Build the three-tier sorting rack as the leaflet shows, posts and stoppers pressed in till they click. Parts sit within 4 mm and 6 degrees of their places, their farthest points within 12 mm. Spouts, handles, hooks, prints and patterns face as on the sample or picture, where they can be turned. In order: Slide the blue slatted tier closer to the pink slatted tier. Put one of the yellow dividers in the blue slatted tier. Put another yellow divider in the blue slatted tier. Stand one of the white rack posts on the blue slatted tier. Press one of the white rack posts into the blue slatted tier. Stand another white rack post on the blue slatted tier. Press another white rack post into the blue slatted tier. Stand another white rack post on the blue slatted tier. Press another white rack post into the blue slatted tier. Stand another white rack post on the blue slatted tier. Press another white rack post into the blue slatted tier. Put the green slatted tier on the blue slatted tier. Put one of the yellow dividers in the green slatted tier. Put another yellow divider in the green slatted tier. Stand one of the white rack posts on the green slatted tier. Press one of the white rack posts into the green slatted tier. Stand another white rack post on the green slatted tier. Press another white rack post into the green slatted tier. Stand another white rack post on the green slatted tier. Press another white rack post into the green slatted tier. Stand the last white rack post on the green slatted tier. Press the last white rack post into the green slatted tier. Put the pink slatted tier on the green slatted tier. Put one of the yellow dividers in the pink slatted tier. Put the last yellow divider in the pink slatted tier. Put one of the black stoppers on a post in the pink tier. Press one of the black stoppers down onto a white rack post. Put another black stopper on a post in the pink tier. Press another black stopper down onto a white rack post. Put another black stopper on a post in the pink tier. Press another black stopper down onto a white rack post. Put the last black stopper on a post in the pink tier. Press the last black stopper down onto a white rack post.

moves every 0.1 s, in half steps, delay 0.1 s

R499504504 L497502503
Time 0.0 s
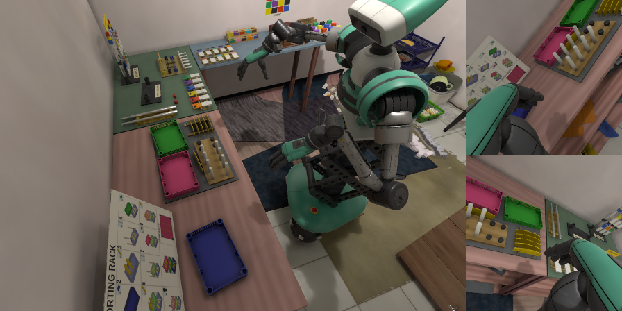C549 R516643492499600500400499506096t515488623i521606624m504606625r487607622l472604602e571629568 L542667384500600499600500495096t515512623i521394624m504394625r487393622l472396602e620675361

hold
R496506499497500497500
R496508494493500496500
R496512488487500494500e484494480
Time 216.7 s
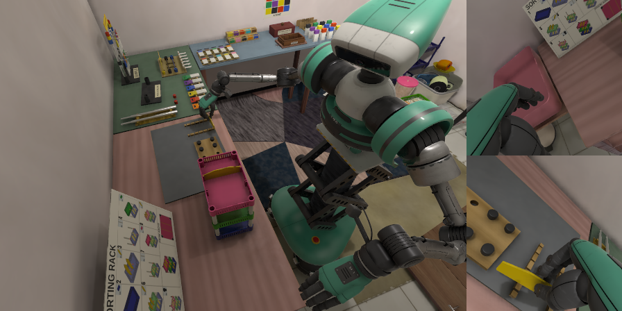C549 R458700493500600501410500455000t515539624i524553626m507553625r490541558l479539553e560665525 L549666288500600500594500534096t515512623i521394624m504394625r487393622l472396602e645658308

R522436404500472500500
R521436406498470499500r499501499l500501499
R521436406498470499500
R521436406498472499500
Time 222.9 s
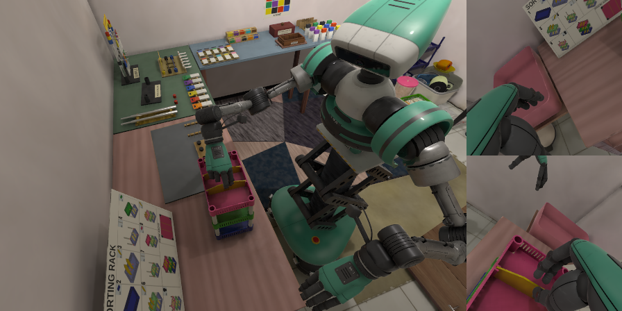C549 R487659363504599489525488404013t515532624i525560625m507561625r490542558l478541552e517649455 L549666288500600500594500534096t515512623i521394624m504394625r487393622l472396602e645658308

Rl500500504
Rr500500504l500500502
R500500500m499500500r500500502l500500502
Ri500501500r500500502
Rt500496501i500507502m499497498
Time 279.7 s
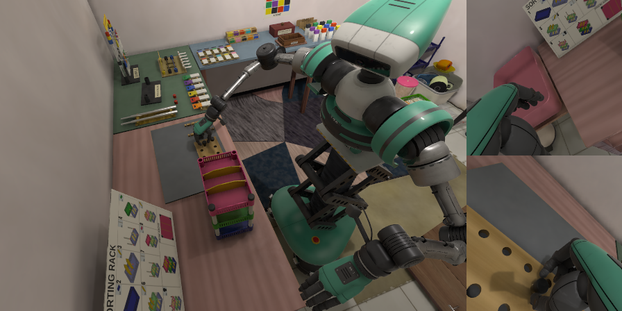C549 R453714460500600500409500458015t515525625i515566626m506544572r490540565l478539558e534636524 L549666288500600500594500534096t515512623i521394624m504394625r487393622l472396602e645658308

R500500500m500500501r500500501
hold
R500502500
R500504500
hold
R500502500
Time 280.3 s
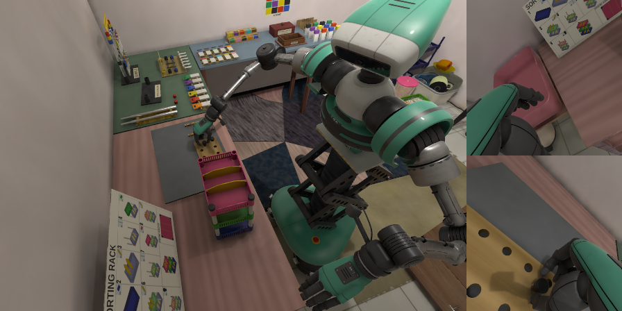C549 R453714460500600500409500458015t515526625i515568626m506544574r490540566l478539559e534636524 L549666288500600500594500534096t515512623i521394624m504394625r487393622l472396602e645658308

hold
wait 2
Rt500506500i500494500
hold
Rt500505500i500494500
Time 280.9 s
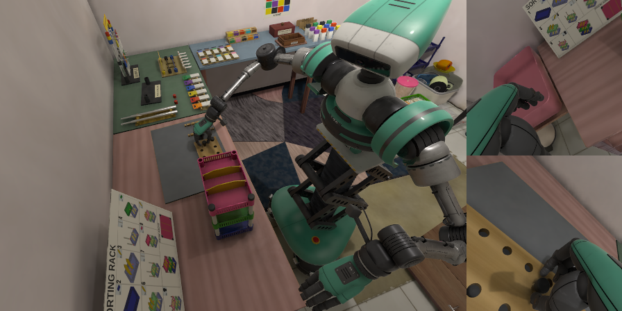C549 R453714460500600500409500458013t515527625i515567626m506544574r490540566l478539559e534636524 L549666288500600500594500534096t515512623i521394624m504394625r487393622l472396602e645658308

Rt500502499i500497499
Rt501506498i501493498m500499499r500500499
Rt501510497i502489497m500500497r500500497l501500497
Rt501511497
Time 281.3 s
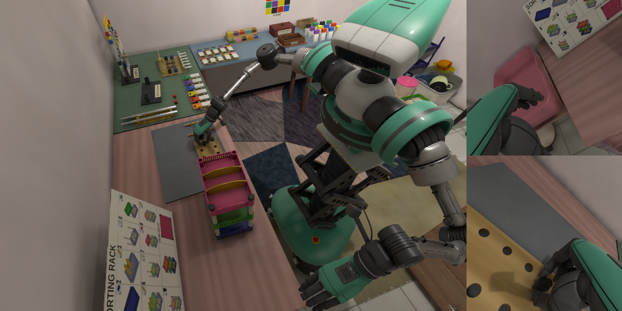C549 R453714460500600500409500458009t515530624i516563626m506544573r490540565l478539559e534636524 L549666288500600500594500534096t515512623i521394624m504394625r487393622l472396602e645658308

Ri501490497m500500497r500500497
Rm500500497r500500497l501501498
Rm500500497l501501498
Rm500500497r500500497l500500498
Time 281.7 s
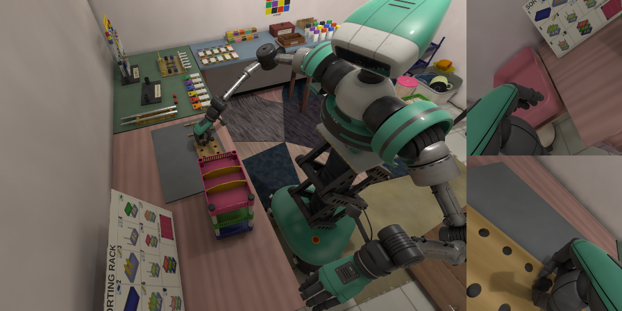C549 R453714460500600500409500458008t515530624i515562626m506544569r490540561l479540555e534636524 L549666288500600500594500534096t515512623i521394624m504394625r487393622l472396602e645658308

R500492500m500500497l500500498
R502482501m500500497r500501497l500500498
R503464492
R503446478m500500497r500501498l500501498
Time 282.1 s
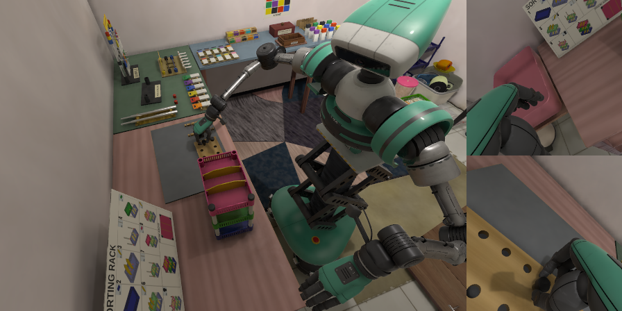C549 R453712460500600499409500458008t515530624i515562626m506544566r490540558l479540553e534636524 L549666288500600500594500534096t515512623i521394624m504394625r487393622l472396602e645658308

R505430455500498500500
R508424437
R510424425500496500500m500501499r500502499l500501499
R509424423
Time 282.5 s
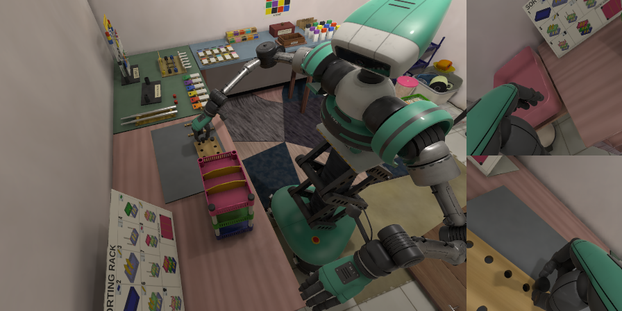C549 R454696448500600499410499457008t515530624i515562626m507545563r490542556l478541551e532633522 L549666288500600500594500534096t515512623i521394624m504394625r487393622l472396602e645658308

R510424421500496500500
R511424424e466486463
R511422424501496498500
R511422424
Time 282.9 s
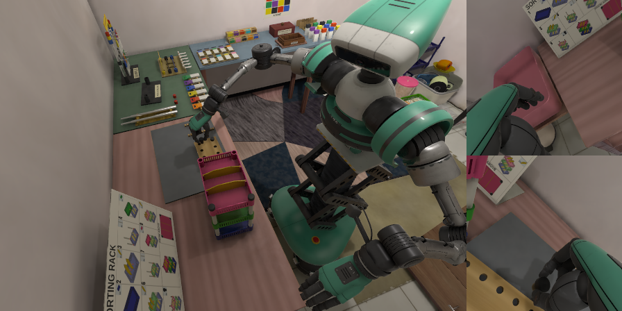C549 R456682434499600500411499455009t515530624i515562626m507545563r490543556l478542551e527632517 L549666288500600500594500534096t515512623i521394624m504394625r487393622l472396602e645658308

R512424422500496500500
R509424423
R511424424500496500500
R511424424
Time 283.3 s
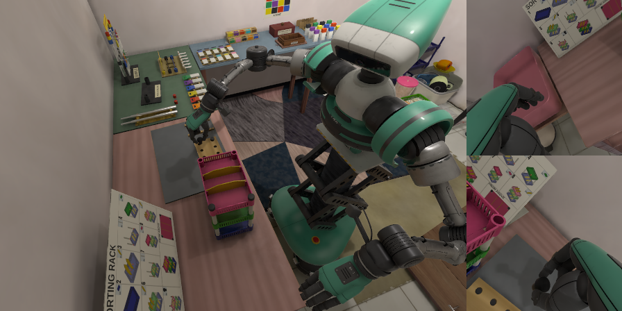C549 R458667418500600500412500453009t515530624i515562626m507545563r490543556l478542550e520629507 L549666288500600500594500534096t515512623i521394624m504394625r487393622l472396602e645658308

R512430420500496500500e469470435
R510438413
R510462413500496500500
R511492417
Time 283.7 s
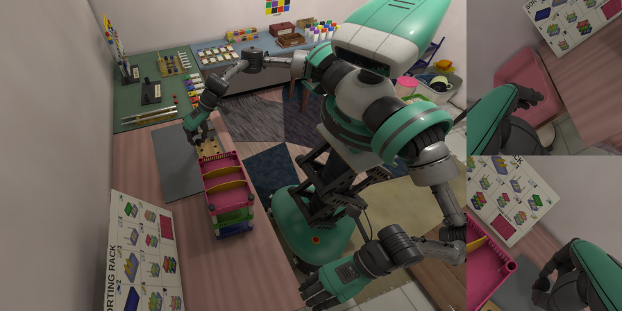C549 R460653401500600500413500451009t515530624i515562626m507545563r490543556l478542550e513624493 L549666288500600500594500534096t515512623i521394624m504394625r487393622l472396602e645658308

R510518440
R506528468499498502500
R501522492
R500510500
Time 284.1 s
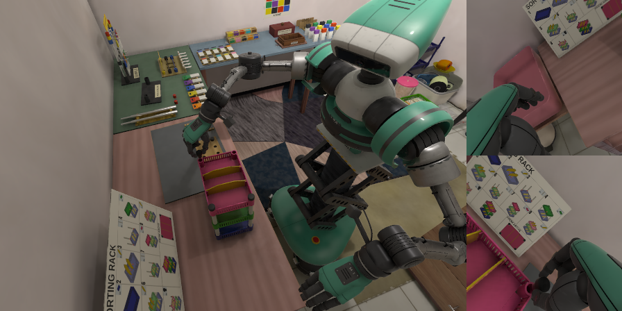C549 R462656390500600500414500449009t515530624i515562626m507545563r490543556l478542550e510624483 L549667287500600500594500534096t515512623i521394624m504394625r487393622l472396602e645658308

hold
hold
hold
R502504501
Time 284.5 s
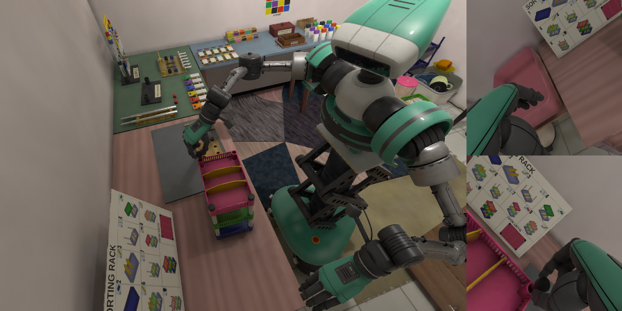C549 R462657390499600500414499449009t515530624i515562626m507545563r490543556l478542550e510625483 L549666288500600500594500534096t515512623i521394624m504394625r487393622l472396602e645658308

R504510499501500498500
R502512501
R497508501
R496506501
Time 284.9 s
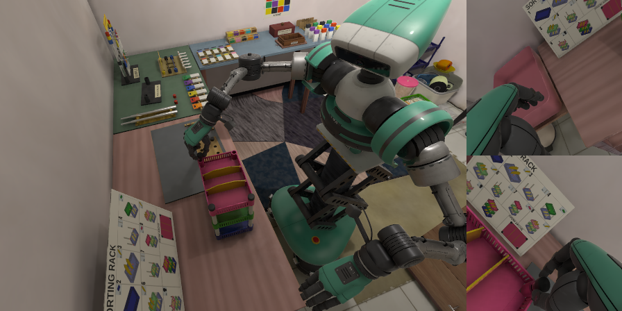C549 R462659390500600500414500449009t515530624i515562626m507545563r490543556l478542550e511626483 L549666288500600500594500534096t515512623i521394624m504394625r487393622l472396602e645658308

R497506501
R497506501
R497506501
R498510499
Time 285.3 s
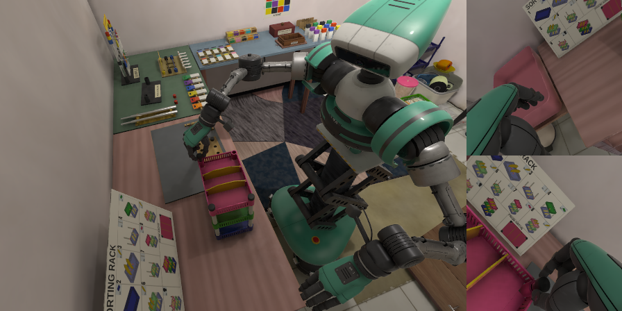C549 R461660391500600500414500449009t515530624i515562626m507545563r490543556l478542550e511626483 L549666288500600500594500534096t515512623i521394624m504394625r487393622l472396602e645658308

R500512500
R500510500
hold
hold
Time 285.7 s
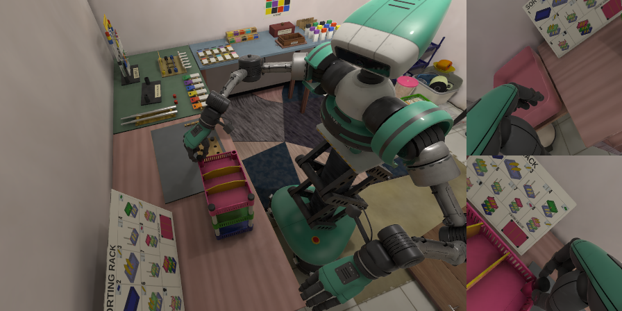C549 R461662390500600500414500449009t515530624i515562626m507545563r490543556l478542550e511627483 L549666288500600500594500534096t515512623i521394624m504394625r487393622l472396602e645658308

hold
Rt500505499i501495499
Rt500499500i500499500
Ri500501500
R499496502t500499500i500502500
R500486500t500498500i500502500
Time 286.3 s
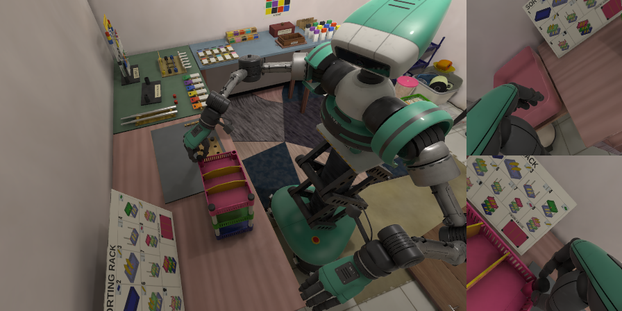C549 R461662390500600500414500449011t515528624i515563626m507545563r490543556l478542550e511627483 L549666288500600500594500534096t515512623i521394624m504394625r487393622l472396602e645658308

R501478503t500497500i499503500
R512476508t500493500i499508500m500499504r500500503l500498503e501484511
R520480515t500495500r500499504l500499503
R525492519i500504500m500499508r500498507l501498506
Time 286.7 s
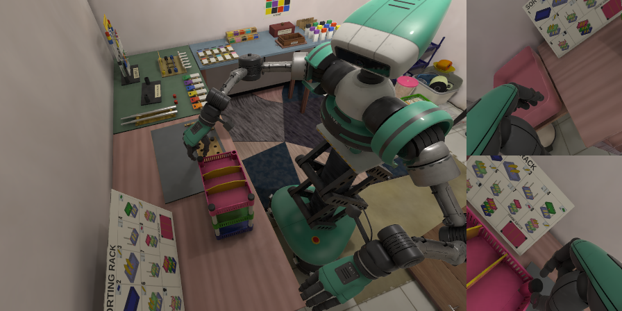C549 R462659391500600500414500449017t515525624i515568626m507545564r490543557l478541551e511626484 L549667288500600500594500534096t515512623i521394624m504394625r487393622l472396602e645658308

R525502519m500499507l501499503
R517512512m500500506r499500503l500500502
R509516505m500500502r500500502l500500502
R504518501m500500502r500500502
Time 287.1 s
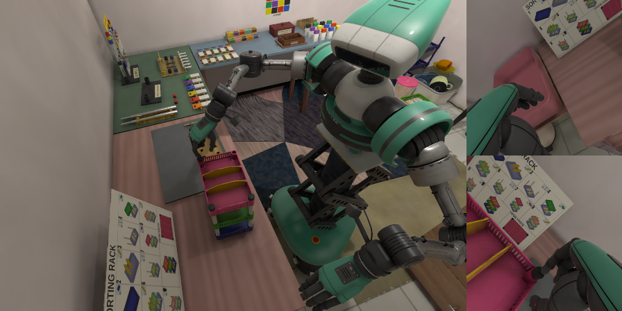C549 R467659395500600500414500449021t515522624i515572626m507543573r490541563l478540556e512626489 L549666288500600500594500534096t515512623i521394624m504394625r487393622l472396602e645658308

R502520501
R501526503r500499501l500500502
R501532503i501499499r500499501
R501536503
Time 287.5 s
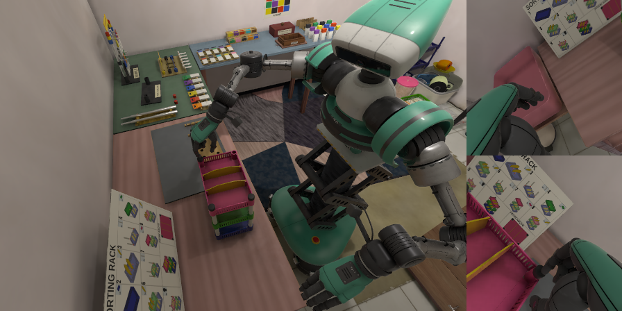C549 R467660395498600499414498449021t515522624i514572626m507543574r490541565l478539558e512626489 L550666288500600500594500534096t515512623i521394624m504394625r487393622l472396602e645658308

R501540503i501499500
hold
R503538503
Ri501499502
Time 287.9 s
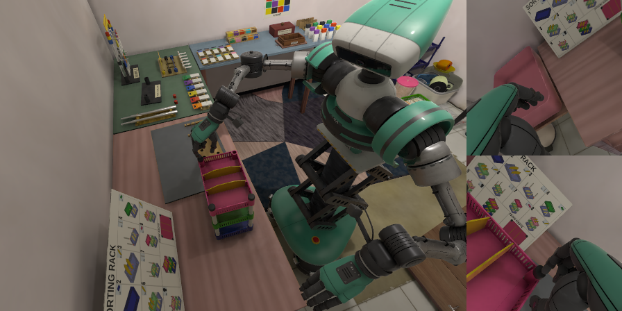C549 R467660395497600498414496449021t515522624i515572624m507543574r490540566l478540559e512627490 L550666288500600500594500534096t515512623i521394624m504394625r487393622l472396602e645658308

hold
R503536503t500496500i501503502
R504528506t500495500i502505501
R506520506i502505501
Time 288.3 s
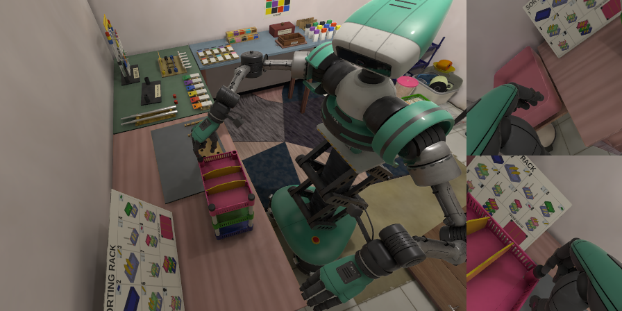C549 R467660395496600497414495449022t515521624i514573625m507543574r490540566l478540559e512627490 L550666288500600500594500534096t515512623i521394624m504394625r487393622l472396602e645658308

R503508503i502504501
R500498500
R500484500
R500474506i500501500
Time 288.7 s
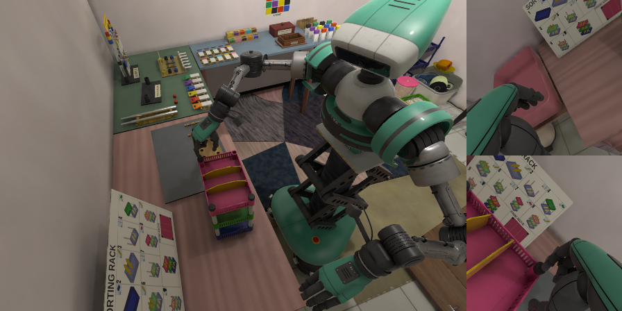C549 R468660396499600500414499449029t515517624i516578626m507543574r490540566l478540559e512626490 L549666288500600500594500534096t515512623i521394624m504394625r487393622l472396602e645658308

R498472537501504498500i499499499
R494486574500506500500e519490557
R493514597500506500500i499499499e530500580
R491542602500506500500e539510585
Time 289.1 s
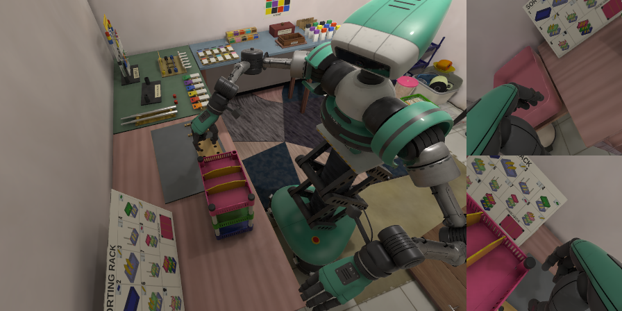C549 R467656403500600500413500451029t515517624i516578626m507543574r490540566l478540559e514625496 L549666287500600500594500534096t515512623i521394624m504394625r487393622l472396602e645658308

R492566599501506498500
R492574592501506498500
R495578589501506498500
R495578589500506500500
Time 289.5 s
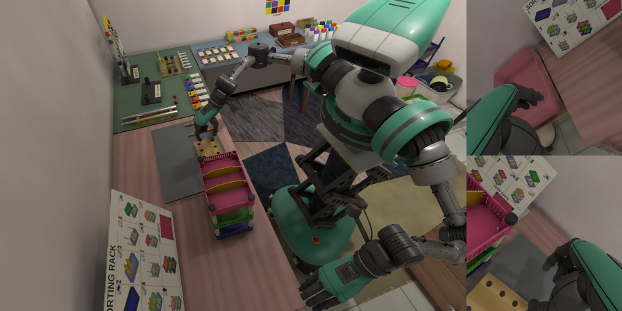C549 R466667423500600500411500455029t515517624i515577625m507543574r490540566l478540559e522628512 L549666288500600500594500534096t515512623i521394624m504394625r487393622l472396602e645658308

R493576590500506500500
R493576590500506500500
R493576590500506500500
R493578590500506500500
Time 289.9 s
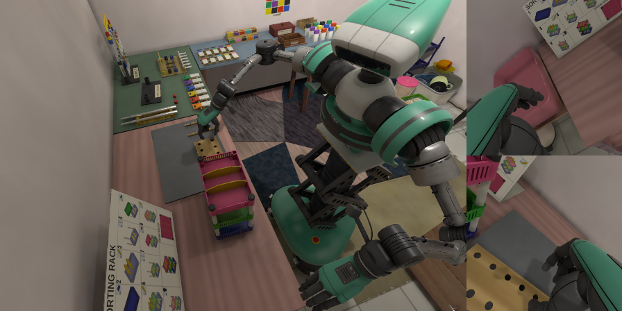C549 R465683441500600500409500459029t515517624i515577625m507543574r490540566l478540559e533630524 L549666288500600500594500534096t515512623i521394624m504394625r487393622l472396602e645658308

R493578590502506501500
R493576589502506501500
R496574581500506500500
R495568570
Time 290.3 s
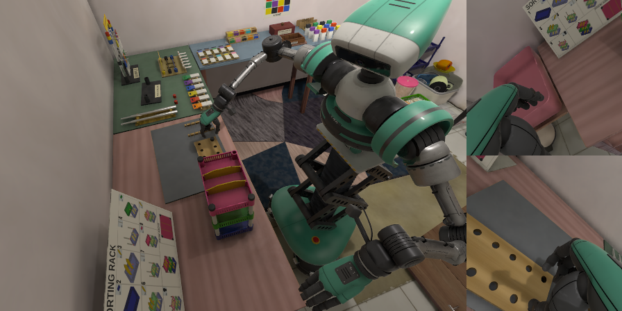C549 R463701462500600500407500463029t515517624i515577625m507543574r490540566l478540559e542629532 L549666288500600500594500534096t515512623i521394624m504394625r487393622l472396602e645658308

R497554546500504500500
R499538521
R501520504
hold
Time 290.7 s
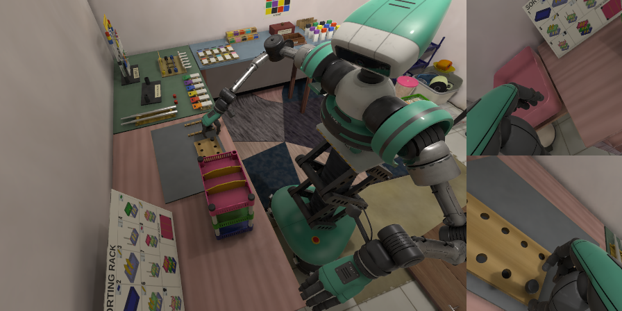C549 R463710470500600500406500465029t515517624i515577625m507543574r490540566l478540559e544630532 L549666288500600500594500534096t515512623i521394624m504394625r487393622l472396602e645658308

hold
hold
R499506497t501505500i500496500
R499514497500498500500
R501522498t500505500i500496500
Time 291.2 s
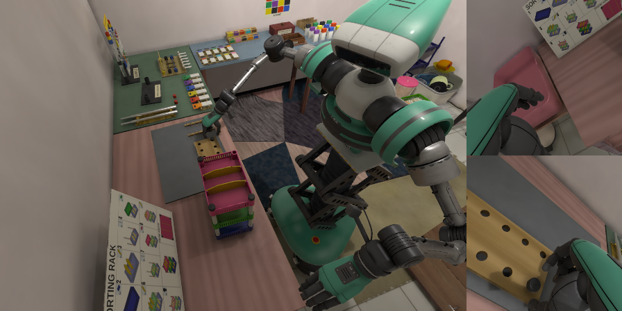C549 R462712470500600500406500465027t515518624i515577625m507543574r490540566l478540559e543631532 L549666288500600500594500534096t515512623i521394624m504394625r487393622l472396602e645658308

R500522500t500504500i500496500
R500518500t500504500i500496500
R500512500501500503500t500504500i500496500
R500508500t500504500i500496500
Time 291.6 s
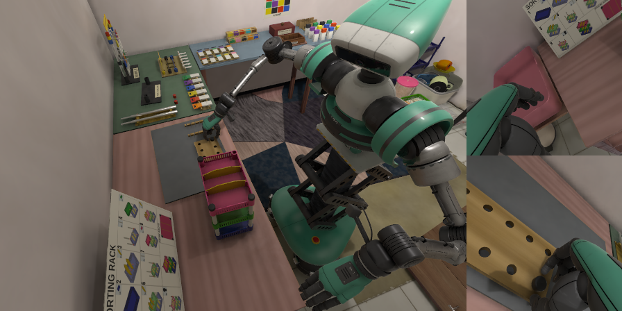C549 R462716470501600500406501465019t515523624i515571625m507543574r490540566l478540559e542632531 L549666288500600500594500534096t515512623i521394624m504394625r487393622l472396602e645658308

R500504500500500500500t500504500i500496500
R500502500t500504500i500496500
Rt500505500i500496500
Rt500505500i500496500
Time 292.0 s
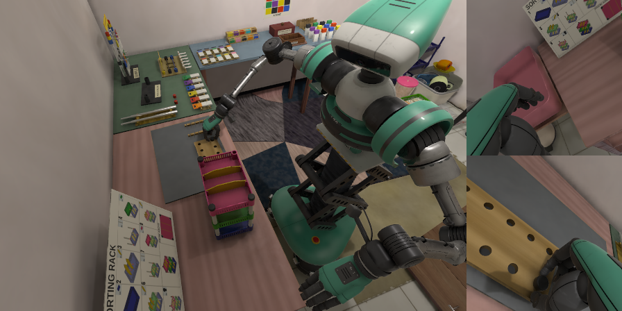C549 R462717470500600500406500465012t515527625i515566625m507543574r490540566l478540559e542633531 L549666288500600500594500534096t515512623i521394624m504394625r487393622l472396602e645658308

Rt500505500i500496500
Ri500501500
Rt500505499i500496499
Rt501509497i501491497m500500497r500500498l501500498
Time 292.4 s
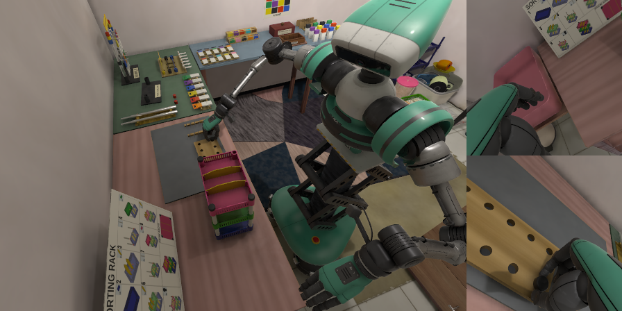C549 R462717470500600500406500465009t515530625i515565626m507543574r490540566l478540559e542633531 L549666288500600500594500534096t515512623i521394624m504394625r487393622l472396602e645658308

Rt501510497i502489497r500500497
R500500500t501510497i502489497m500500497r500500497l501500497
R500490500m500500497r500500497
R501474496m500500497r500500497l500500498
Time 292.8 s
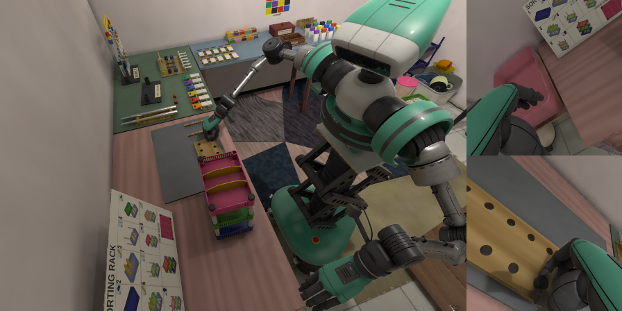C549 R462717470500600500406500465007t515532624i516564625m507543571r490540563l479540557e542633531 L549666288500600500594500534096t515512623i521394624m504394625r487393622l472396602e645658308

R508450482m500500497r500500497l500500498
R517432463500498500500
R525422445500496500500m500500497r500501497l500501498
R530420430500494500500
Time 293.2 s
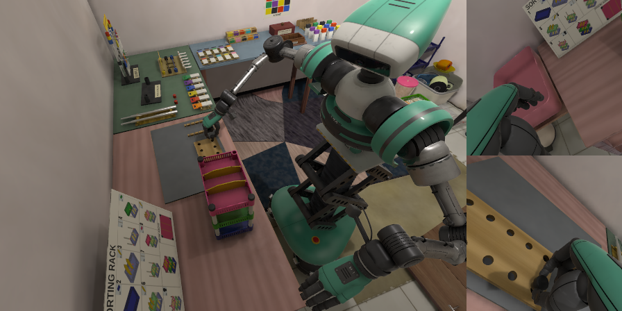C549 R464708466500600500407500464007t515532624i516564625m507544568r490540560l479540555e543630532 L549666288500600500594500534096t515512623i521394624m504394625r487393622l472396602e645658308

R532418424500494500500t501510497m500500497l500501498e484490490
R532420422500494500500m500501497r499501498l500501498e480490489
R532420424500494500500
R532420424501494498500
